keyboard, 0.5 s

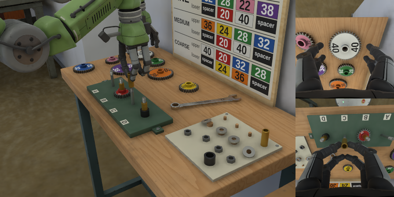R -57 355 825, 1 100 0, -48 0 88, 11, tips 19 -14 146, 18 13 146, -18 7 143, -18 -6 144. L -57 424 1256, -1 100 0, 89 0 45, 109, tips 18 63 147, 18 -62 147, -18 -62 147, -18 62 147. Base. Camera 466, -3 47 88, 100 7 0

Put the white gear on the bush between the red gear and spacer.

R> f29 x11 L> f19 w1
